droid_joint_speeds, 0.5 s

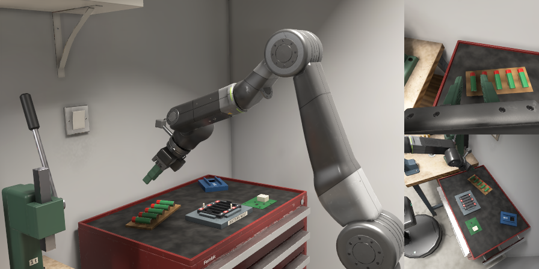R joints -2 31 78 22 30 149, 705 0 157, 66 21 -72, 30 -95 0, 33. Torso joints 491. Base. Camera -187 872 492, 61 -77 -17, -79 -62 -3

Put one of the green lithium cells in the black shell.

[0.00, -0.01, -0.01, -0.01, 0.02, 0.02, 0.70, -0.044, 0.000, 0.000, 0.000]
